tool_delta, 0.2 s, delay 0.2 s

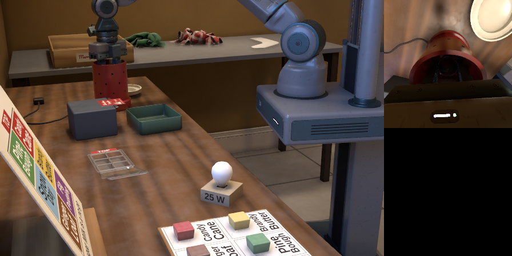R -260 333 1474, 1 100 0, 68 0 73, 38. Camera 421, -1 32 95, 100 2 0

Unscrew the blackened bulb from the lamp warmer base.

R500500503501500412496
